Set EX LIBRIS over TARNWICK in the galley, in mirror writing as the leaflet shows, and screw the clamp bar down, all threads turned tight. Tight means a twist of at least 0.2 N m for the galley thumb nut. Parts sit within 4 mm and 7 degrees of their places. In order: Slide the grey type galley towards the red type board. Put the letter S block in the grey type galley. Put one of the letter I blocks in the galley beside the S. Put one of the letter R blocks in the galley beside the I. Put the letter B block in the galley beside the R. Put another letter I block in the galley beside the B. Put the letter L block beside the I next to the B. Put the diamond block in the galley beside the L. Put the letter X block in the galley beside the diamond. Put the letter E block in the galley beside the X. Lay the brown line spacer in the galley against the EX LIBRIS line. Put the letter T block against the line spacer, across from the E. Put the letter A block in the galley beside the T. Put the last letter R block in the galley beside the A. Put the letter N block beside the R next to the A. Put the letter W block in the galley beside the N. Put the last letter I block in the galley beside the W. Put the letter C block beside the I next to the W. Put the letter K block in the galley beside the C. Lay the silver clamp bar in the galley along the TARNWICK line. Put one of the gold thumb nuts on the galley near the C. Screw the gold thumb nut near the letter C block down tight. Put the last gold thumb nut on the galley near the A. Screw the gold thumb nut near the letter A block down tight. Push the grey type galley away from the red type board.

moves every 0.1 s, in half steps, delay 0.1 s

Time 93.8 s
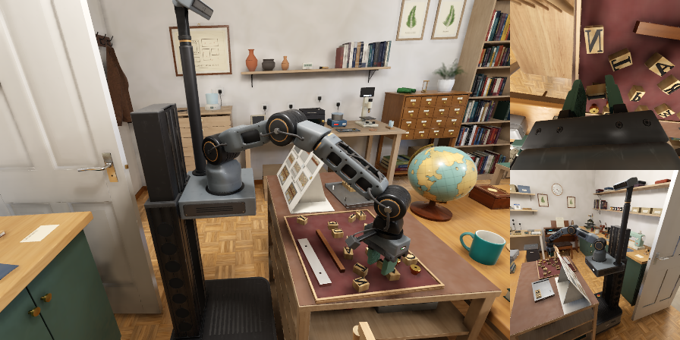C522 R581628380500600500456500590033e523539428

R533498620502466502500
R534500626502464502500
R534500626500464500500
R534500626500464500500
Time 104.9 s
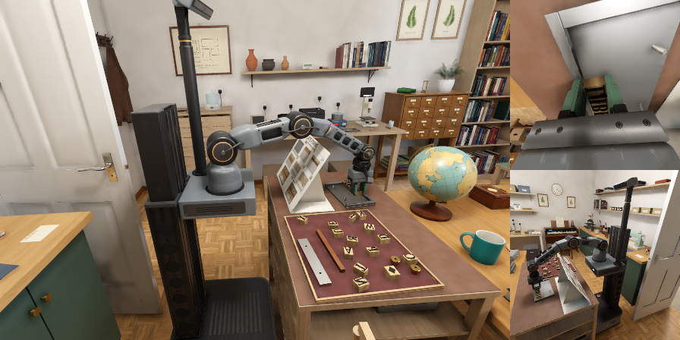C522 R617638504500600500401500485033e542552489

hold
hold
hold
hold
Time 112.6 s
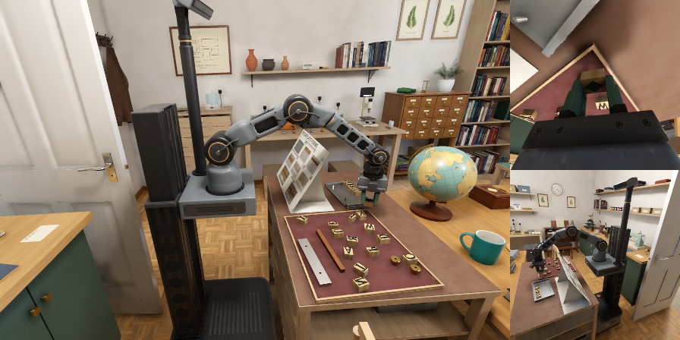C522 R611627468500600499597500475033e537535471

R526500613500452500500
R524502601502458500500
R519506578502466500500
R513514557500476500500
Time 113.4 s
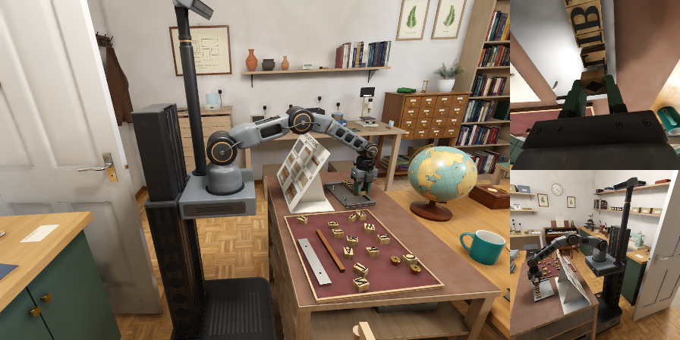C522 R617635495500600500599500515033e542548484

R503518508
R506516515
R505510517
R503502516
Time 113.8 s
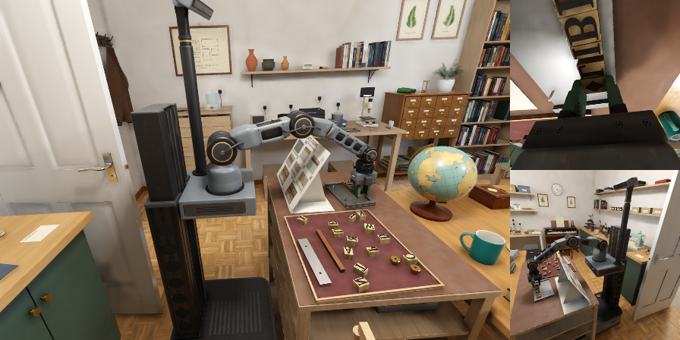C522 R618638497500600500599500514033e542551485

R502500510
R503502506
R502502502
R502502500500500498510
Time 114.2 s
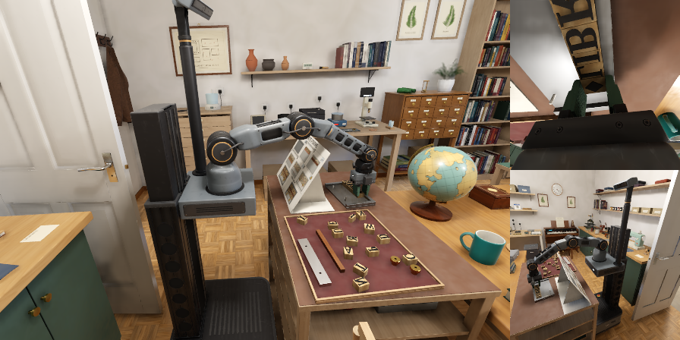C522 R618638499500600500599500515033e543553486

R502502500500500498504
R502500500500500500500
hold
hold
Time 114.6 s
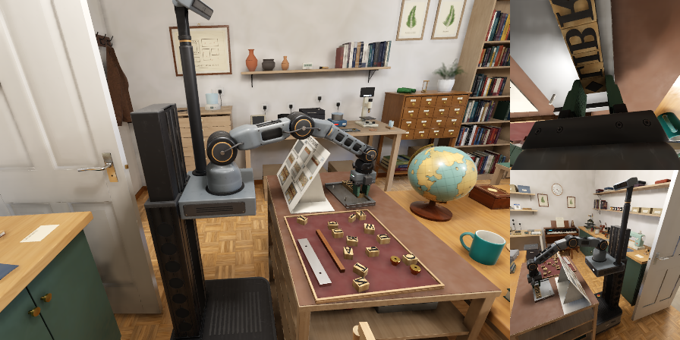C522 R618638499499600500599501515033e543552486

hold
hold
hold
R499488496
R497476494500500500503
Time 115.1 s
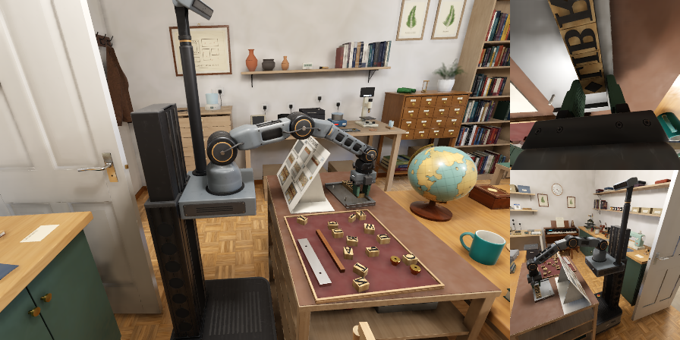C522 R618638499500600500599500515037e543553486

R492468487500502500500
R486470478500506500500
R473482456500514500500
R457494434500520500500
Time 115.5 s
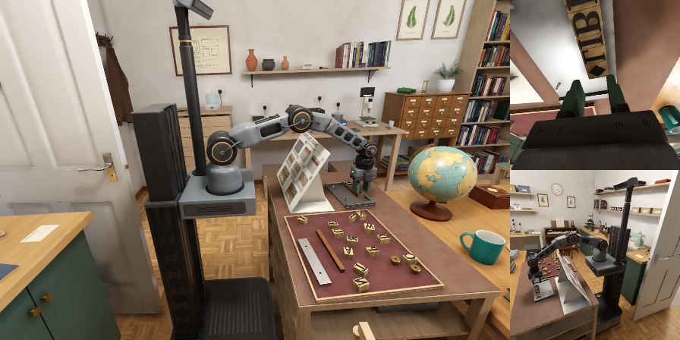C522 R615632493500600500600500509040e540542483

R442498416500526500500
R430500406500530500500
R422500405500532500500
R416500408500532502500
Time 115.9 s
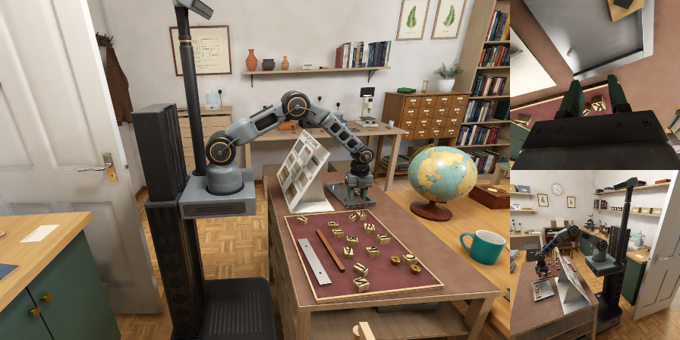C522 R600632473501600500599499487040e534528473

R411500413500532502500
R406500420500532500500
R398500431498530500500
R390500445498530502500
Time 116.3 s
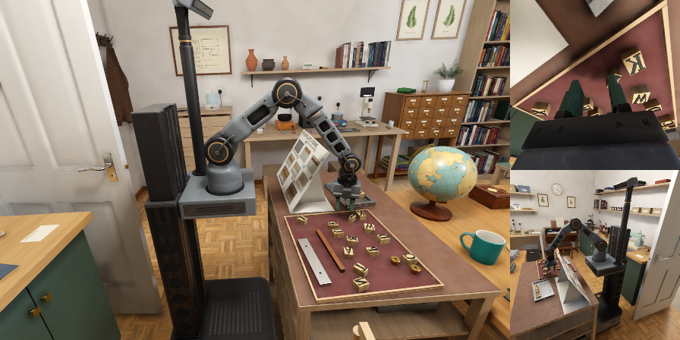C522 R582632457501600500594499466040e527519466

R385500464500532502500
R386500482500532500500
R395500505500528500500
R412500520500522502500
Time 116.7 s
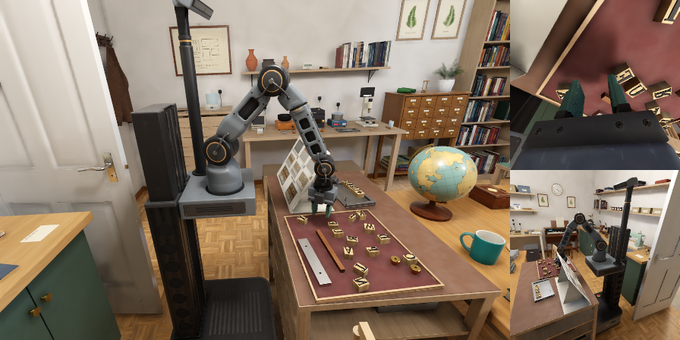C522 R557632450501600500583499444040e516509461

R439500522500514502500
R462502518500508502500
R482504511
R495504505
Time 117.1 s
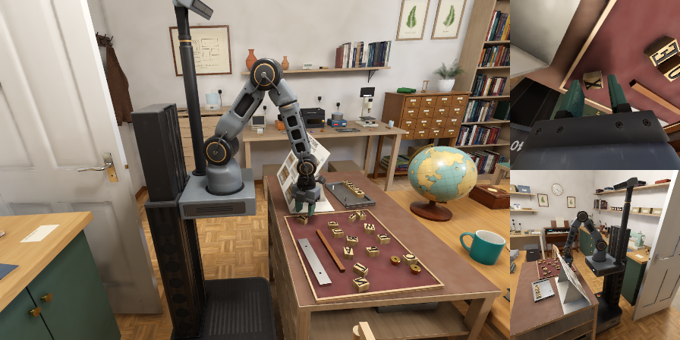C522 R544632454500600500577500436040e511504463

R498504502
hold
hold
hold
R500510498500502500500
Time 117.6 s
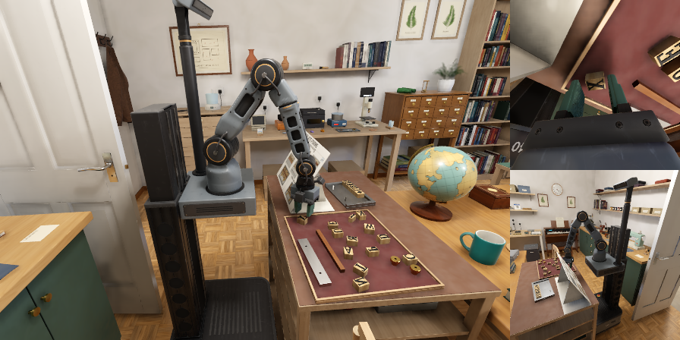C522 R544633455500600500577500437040e511505463

R498520498
R498524500
R498524500
R500518500
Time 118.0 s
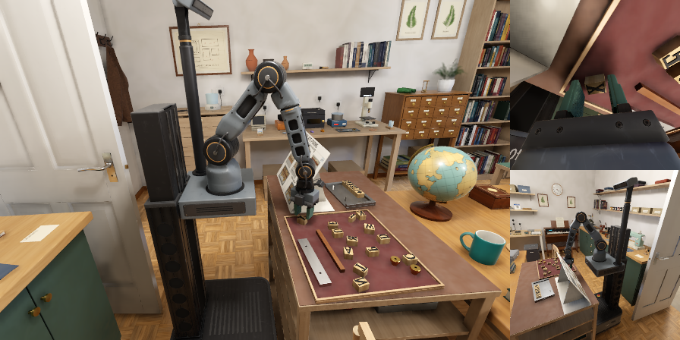C522 R544637455500600500577500436040e515508462

R502510500
R500504500
hold
R500500500
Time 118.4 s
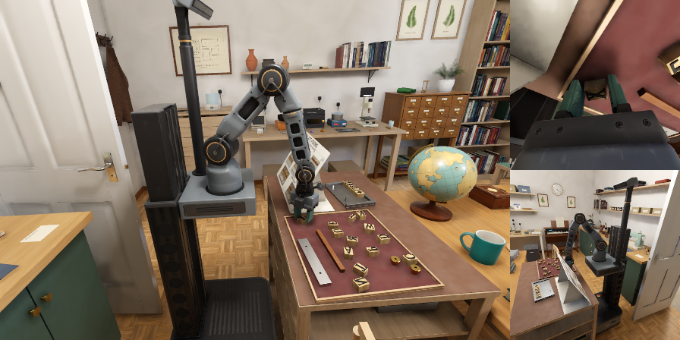C522 R544639455500600500577500436040e516509461

R500500500500500500487
hold
hold
hold
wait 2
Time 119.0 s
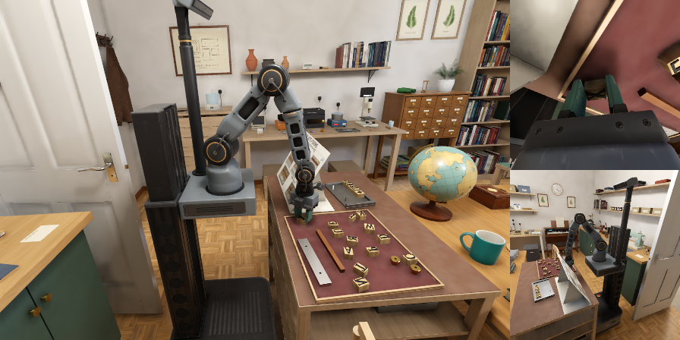C522 R543639455500600500577500436033e516509461

hold
R500500500500500500493
R500500500500500500504
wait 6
R500488500
R502474500
R507456495500506500500
R517448489500514500500
